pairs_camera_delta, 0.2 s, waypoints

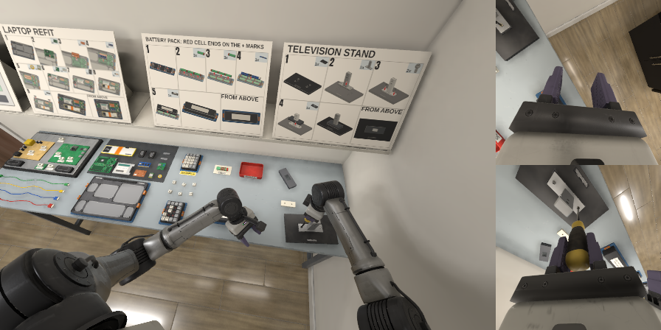R 245 186 740, 0 57 82, -58 67 -47, 29. L 9 258 705, 41 80 45, -71 59 -40, 50. Base. Head 40 56. Camera 911, 0 -56 -83

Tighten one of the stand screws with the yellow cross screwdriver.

R: position x=+0 y=+2 z=+1 rotation rx=+0.3 ry=+17.8 rz=+25.5 grip=-28 | L: position x=+0 y=+0 z=+0 | base forward=+0 left=+0 turn_left=+0.0 | head pan=-0.1 tilt=+0.0
